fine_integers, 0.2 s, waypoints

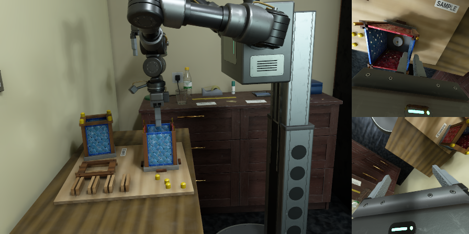R 467 -203 396, 0 0 -100, 71 71 0, 110. L 426 111 157, 0 0 -100, 1 -100 0, 16. Base. Camera 414 1244 488, -5 -96 -27, -100 6 -5
46660,-20338,39579,-12034,-29005,13,11000,42623,11079,15686,-31409,-82,15,1617,0,0,0

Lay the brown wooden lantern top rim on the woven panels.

46646,-20330,39572,-12035,-29007,10,11000,42735,11180,18871,-31392,1015,17,4217,5,0,-3
